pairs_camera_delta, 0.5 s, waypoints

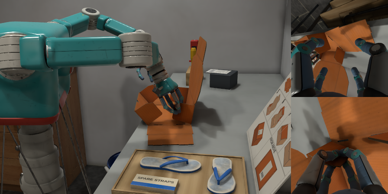R 120 50 1157, 46 88 8, -30 7 95, 0, tips 0 -7 122, 8 0 122, 0 7 123, -7 0 122. L 33 -103 1474, 28 88 -37, -4 40 92, 86, tips 0 50 123, 49 0 123, 0 -50 123, -49 0 123. Base. Camera 447, -4 -95 -30

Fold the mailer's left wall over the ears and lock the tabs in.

R: position x=-6 y=+17 z=+5 rotation rx=+0.1 ry=-0.3 rz=+0.9 grip=-1 thumb thumb_x=+0 thumb_y=+22 thumb_z=-16 index index_x=-33 index_y=+1 index_z=-30 middle middle_x=+0 middle_y=-33 middle_z=-31 ring ring_x=+31 ring_y=+1 ring_z=-27 | L: position x=-1 y=+22 z=+48 rotation rx=-4.5 ry=+6.1 rz=-2.1 grip=-1 thumb thumb_x=+0 thumb_y=+0 thumb_z=+0 index index_x=+0 index_y=+0 index_z=+0 middle middle_x=+0 middle_y=+0 middle_z=+0 ring ring_x=-1 ring_y=+0 ring_z=+0 | base forward=+0 left=+0 turn_left=+0.0
